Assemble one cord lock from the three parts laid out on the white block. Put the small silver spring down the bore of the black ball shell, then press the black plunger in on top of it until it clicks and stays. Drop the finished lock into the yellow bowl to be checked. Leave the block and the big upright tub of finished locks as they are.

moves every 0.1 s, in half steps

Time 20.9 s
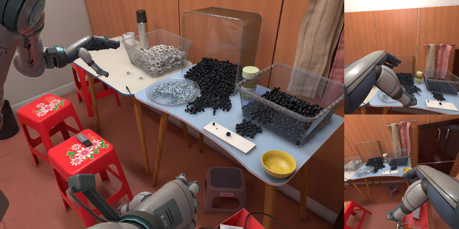C536 R486594323467569565588497547093t515490622i521603619m504605623r487605619l472601598e441554203 L445582445583555507473551418093t515510622i521397619m504395623r487394619l472398598e432520365

hold
Lm500501500
Li498500500m500515501r500508502l500502501
Li496500500m500539494r500536501l501519507
Li495500500m501557477r501558485l504543503
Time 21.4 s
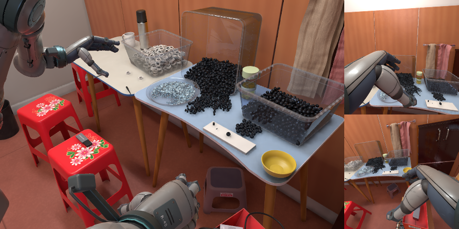C536 R486594323467569565588497547093t515490622i521603619m504605623r487605619l472601598e441554203 L445582445583555507473551418085t515510622i518397619m504423621r487417622l472410603e432520365

Lm502551466r503560464l508560482
Lm502529471r504538462l509548467
Lm501511484r503516473l506525473
Lm501503493r501504488
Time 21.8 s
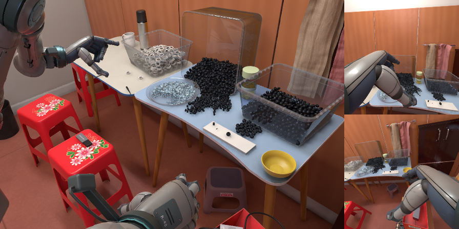C536 R486594323467569565588497547093t515490622i521603619m504605623r487605619l472601598e441554203 L445582445583555507473551418065t515510622i516397619m506463589r491468582l480466576e432520365

Lt500499500i500501500r500501494l502502494
L509506501t500488500i499511503
L520516502499500504500t500488500i499510503l501501497
L538528502500502507500t500489500
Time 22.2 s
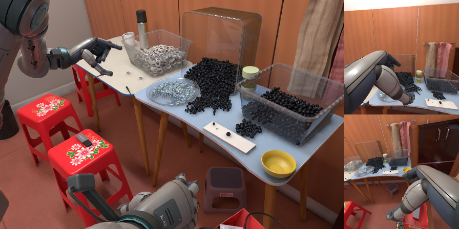C536 R486594323467569565588497547093t515490622i521603619m504605623r487605619l472601598e441554203 L448585445582557507472550418050t515499622i515406621m507464587r491468579l481468571e433521365

L554538504501504513500t500491495i500507499
L567548506500504517500t500489487i500511489
L576556507499504522500t500491487i501513484
L583562507502506526500t501490489i501510486
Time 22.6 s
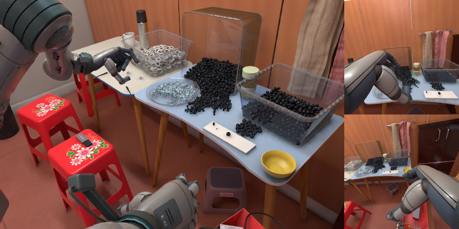C536 R486594323467569565588497547093t515490622i521603619m504605623r487605619l472601598e441554203 L464596446573568503461545420030t515487610i516420610m507464587r491468579l481468571e441528362

L586564507502508528500t502488492i502510492
L583564507500508532500t502489495i502510497e538548478
L583564507500508534500t501489497i501510499
L585566508502508536500t500489499i501512499
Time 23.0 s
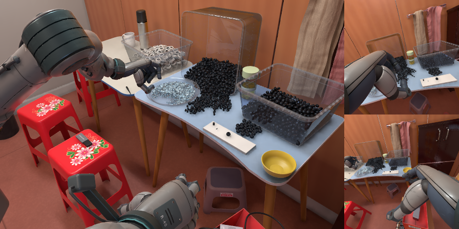C536 R486594323467569565588497547093t515490622i521603619m504605623r487605619l472601598e441554203 L482611448554584499446534423011t517473604i517431605m507464587r491468579l481468571e449538359

L582564509503508534500t500491500i501509499
L582566509501508533500t500494500i501505499
L582570509500508534500t500502500i500502499r500501499l501500499
L579568509501506533500t501497497i502510495m500501497r501501496l502500497e522550513
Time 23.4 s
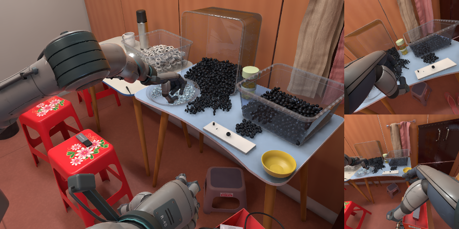C536 R486594323467569565588497547093t515490622i521603619m504605623r487605619l472601598e441554203 L499627449532595496435519427001t517467604i518439604m507464586r491469578l481468571e454547360

L578568511502506531500t501500500i500501500m499500500r500500499l501500500e522556521
L578572511502508528500t500498500m500500501e520560531
L575572511502506526500l500499502
L570572512501504523500m500500501
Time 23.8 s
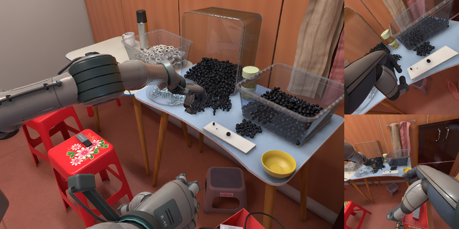C536 R486594323468569565588497547093t515490622i521603619m504605623r487605619l472601598e441554203 L515643451511599495428504430000t518465603i519440604m507464587r491468578l481468571e458560366

L562568512503504517500
L551562511502504511500
L542556510l501500500
L532548510
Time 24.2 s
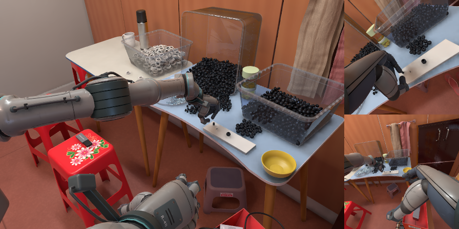C536 R486594323467569565588497547093t515490622i521603619m504605623r487605619l472601598e441554203 L526657453503600495427499432000t518465603i519440604m506464587r491468578l481468571e459576374

L523542509
L517536510
L511528508
L507516505
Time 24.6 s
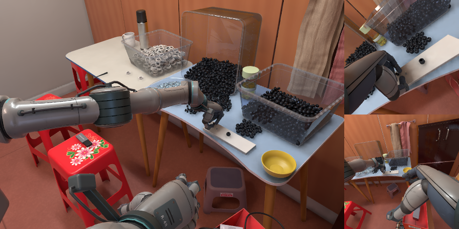C536 R486594323467569565588497547093t515490622i521603619m504605623r487605619l472601598e441554203 L529664455504600496427500432000t518465603i519440604m506464587r491468578l481468570e458585379

L503506502
hold
hold
hold
L503500500
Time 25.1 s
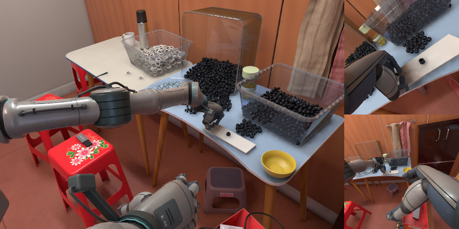C536 R486594323467569565588497547093t515490622i521603619m504605623r487605619l472601598e441554203 L530664455504600496427500432000t518465603i519440604m506464587r491468578l481468570e457586380

L507504500
L509506501
L507508500
L504510501
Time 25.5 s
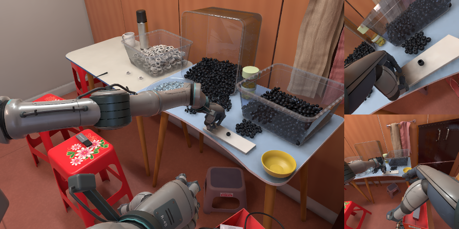C536 R486594323467569565588497547093t515490622i521603619m504605623r487605619l472601598e441554203 L531666455504600496427500432000t518465603i519440604m506464587r491468578l481468570e457588382

L506510499502500501500
L504510501
L503510500
L499510502
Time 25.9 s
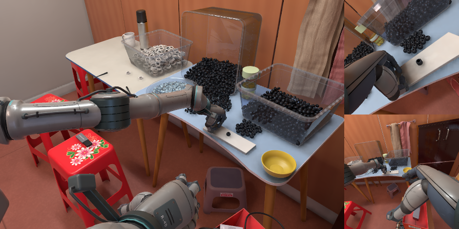C536 R486594323467569565588497547093t515490622i521603619m504605623r487605619l472601598e441554203 L532668455503600497427500432000t518465603i519440604m506464587r491468578l481468570e456590383

L500508500
L500508500
L500500500t500500501i500499501
hold
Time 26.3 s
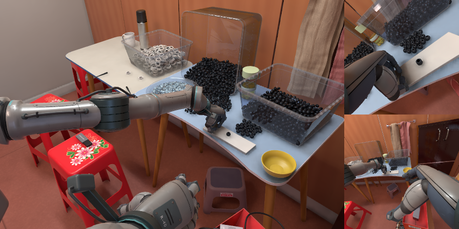C536 R486594323467569565588497547093t515490622i521603619m504605623r487605619l472601598e441554203 L532668455503600497427500432000t518465604i519440604m506464587r491468578l481468570e456591383

hold
hold
hold
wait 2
Li499499501
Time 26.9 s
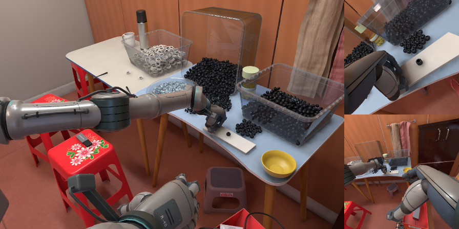C536 R486594323467569565588497547093t515490622i521603619m504605623r487605619l472601598e441554203 L532668455503600497427500432000t518465604i519440604m506464587r491468578l481468570e456591383

L500504500
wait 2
L499502502t500495500i501504500
Li501504499
L500504500i501505499
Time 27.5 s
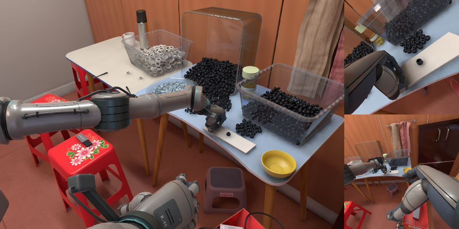C536 R486594323467569565588497547093t515490622i521603619m504605623r487605619l472601598e441554203 L532668455503600497427500432000t518462604i519442604m506464587r491468578l481468570e456591383

Li500505499
L500502500t500502499i500501499m500500499r500501499l501500500
Lt500501499i500501499m500501496r500501496l501500497
Lt500499499i500502499m500502496l502501496
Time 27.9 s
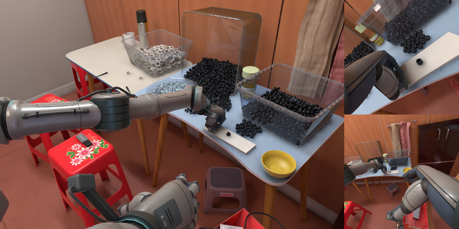C536 R486594323467569565588497547093t515490622i521603619m504605623r487605619l472601598e441554203 L532668455503600496427500432000t517462603i519444603m506464586r491469577l482468570e456591383

Lt500497499m500502496r500501496
Lm500502496r500501496l501500497
Lt501498499r500501496
Lm500500497r500501496l501500498
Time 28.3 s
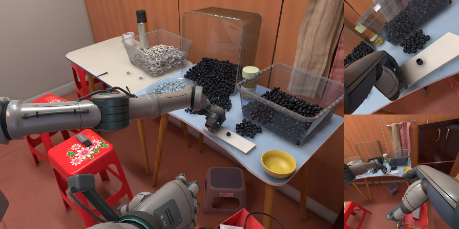C536 R486594323467569565588497547093t515490622i521603619m504605623r487605619l472601598e441554203 L532668455503600497427500432000t517461603i519445603m506466581r491470573l482469565e456591383

hold
hold
L500498500
L500492500
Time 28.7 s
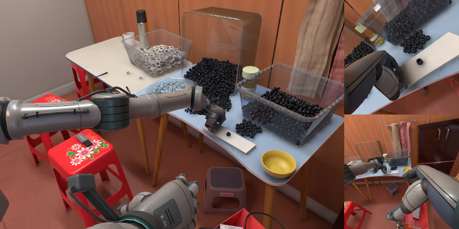C536 R486594323467569565588497547093t515490622i521603619m504605623r487605619l472601598e441554203 L532668455503600497427500432000t518461603i519445603m506466579r492470571l482469563e456591383

L503482500
L505472496501500498500t500497499
L507470490505498493500i500502499
L512472484509498487500
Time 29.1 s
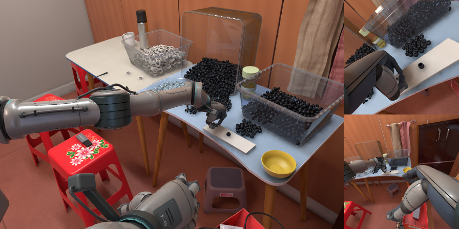C536 R486594323467569565588497547093t515490622i521603619m504605623r487605619l472601598e441554203 L533663454506600498427503431000t518461603i519445603m506466579r492470571l482469563e457587379

L518480478515498482500
L520490475519496479500
L518500474519494479500
L517504475518494481500
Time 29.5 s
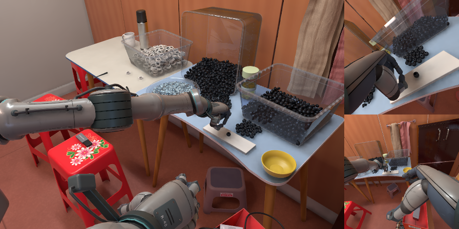C536 R486594323467569565588497547093t515490622i521603619m504605623r487605619l472601598e441554203 L538660449520597511431522431000t518461604i519445603m506466579r492470571l482469563e460582370

L514512480512496486500
L512514486
L507510493502500497500
hold
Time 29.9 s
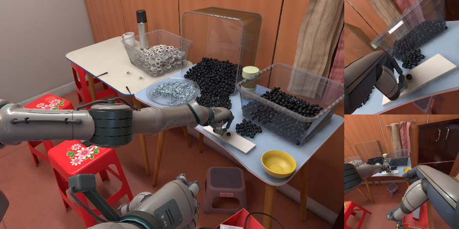C536 R486594323467569565588497547093t515490622i521603619m504605623r487605619l472601598e441554203 L540662447526595517434531431000t518461604i519445603m506466579r492470571l482469563e460587364

hold
L500500500
hold
hold
L505502496
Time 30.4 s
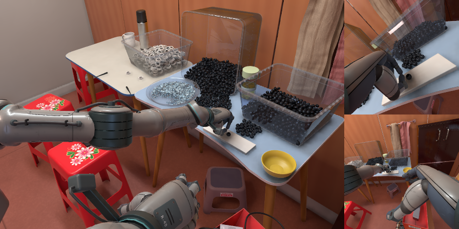C536 R486594323467569565588497547093t515490622i521603619m504605623r487605619l472601598e441554203 L540662446527595517434531431000t518461604i519445603m506466579r492470571l482469563e460588364

L511504491
L510506493
L505508496
L501506498
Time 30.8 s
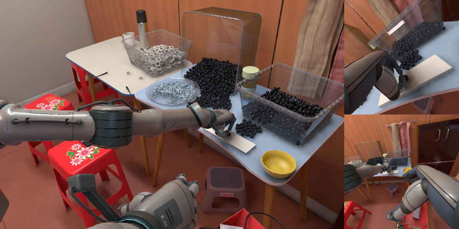C536 R486594323467569565588497547093t515490622i521603619m504605623r487605619l472601598e441554203 L542663445526595518434531431000t518461604i519445603m506466579r492470571l482469563e460588365

hold
hold
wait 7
L498498499
hold
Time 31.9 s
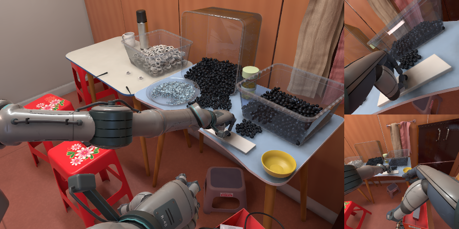C536 R486594323467569565588497547093t515490622i521603619m504605623r487605619l472601598e441554203 L542664445526595517434531431000t518461604i519445603m506466579r492470571l482469563e460588364

hold
hold
L499502502496500502500
L502502501494500505500
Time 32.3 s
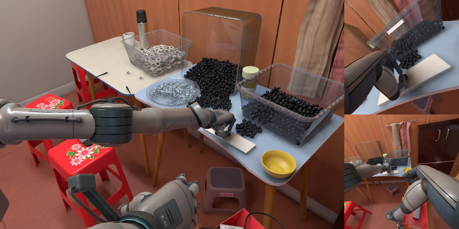C536 R486594323467569565588497547093t515490622i521603619m504605623r487605619l472601598e441554203 L542664445525595516434529431000t518461604i519445603m506466579r492470571l482469563e460587365

hold
hold
hold
hold
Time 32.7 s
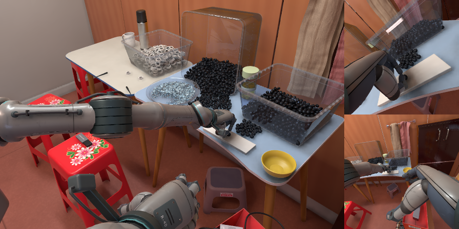C536 R486594323467569565588497547093t515490622i521603619m504605623r487605619l472601598e441554203 L542664445524596515434528431000t518461604i519445603m506466579r492470571l482469563e460584368

L501498498
hold
L498498499
hold
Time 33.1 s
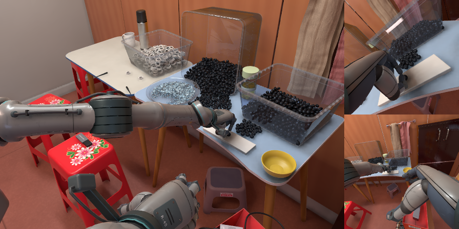C536 R486594323467569565588497547093t515490622i521603619m504605623r487605619l472601598e441554203 L542663445524596515433528431000t518461604i519445603m506466579r492470571l482469563e460584368

hold
hold
L502502501
L502504501
hold
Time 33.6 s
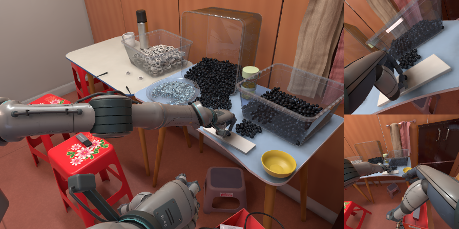C536 R486594323467569565588497547093t515490622i521603619m504605623r487605619l472601598e441554203 L542664445524596515433528431000t518461604i519445603m506466579r492470571l482469563e460584368

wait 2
Lt500499499i500501499r500500499
Lt501500500i500501500r500500501l500500501
Lt500502500i500498501r499500500l499500500
Lt500505500i499496501r500500499l501500500
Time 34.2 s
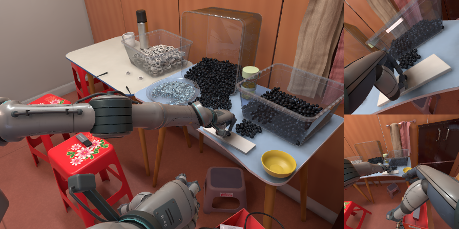C536 R486594323467569565588497547093t515490622i521603619m504605623r487605619l472601598e441554203 L542664445524596515433528431000t518461604i519445603m506466579r491470572l482469564e460584368

Lt499504500i499494501m500500501r500500501l501500501
Lt499502500m500499503r500499503l501499502
Lm500499505l500499504
Lm500499505r500499503l500498504
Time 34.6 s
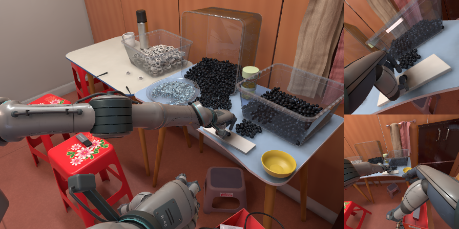C536 R486594323467569565588497547093t515490622i521603619m504605623r487605619l472601598e441554203 L542664445524596515433528431000t517465603i518439604m506465582r491470574l482469565e460584368

Lm500499504r500499503l500499502
Lm500499503l500499502
Lr500500502l500500502
Ll500500503
Lr500500501l500500501
L500494500l500500501
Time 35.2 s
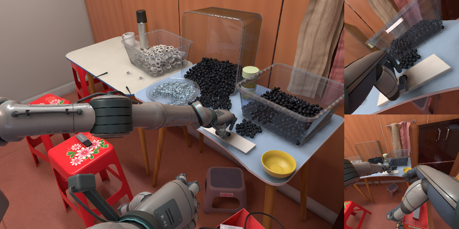C536 R486594323467569565588497547093t515490622i521603619m504605623r487605619l472601598e441554203 L542664445524596515433528431000t517465603i518439604m507464586r491469578l482468570e460584368

L499486502498498499500
L497480505493494495500
L496478509487486494500l501500501
L495482511484482491500
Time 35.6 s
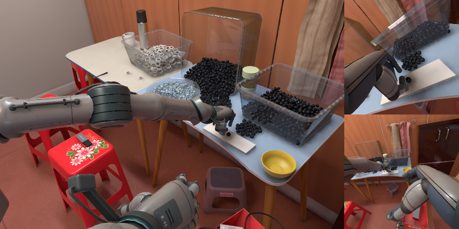C536 R486594323467569565588497547093t515490622i521603619m504605623r487605619l472601598e441554203 L542659446527596511440525424000t517465603i518439604m507464586r491469578l482468570e460579370

L494484513481478489500
L490488515479476488500
L492486514480476486500
L491490513479478488500
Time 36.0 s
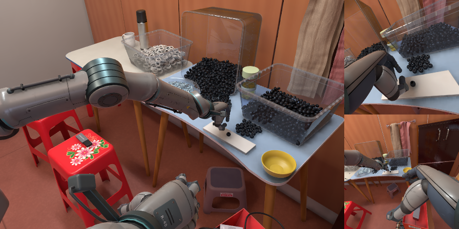C536 R486594323467569565588497547093t515490622i521603619m504605623r487605619l472601598e441554203 L540657449535594502456518412000t517465603i518439604m507464586r491469578l482468570e457570380

L491490513479478488500
L491490516479476488500
L490492517479476488500
L490492517481478489500
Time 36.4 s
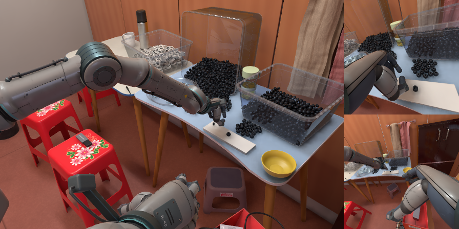C536 R486594323467569565588497547093t515490622i521603619m504605623r487605619l472601598e441554203 L538654452544590495474507404000t517465603i518439604m507464586r491469578l482468570e452564391

L488494516483482490500
L489494519489486492500
L489496519493492495500
L494496513
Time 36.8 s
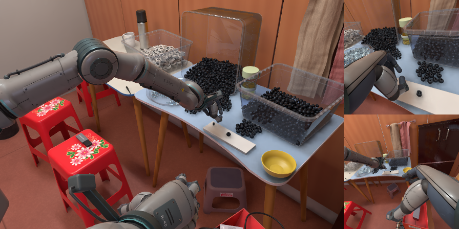C536 R486594323467569565588497547093t515490622i521603619m504605623r487605619l472601598e441554203 L536653456549587492483500401000t517465603i518439604m507464586r491469578l482468570e449563396

L498498506
L499498502500500500500
L500500500
hold
Lt501501502i500499502
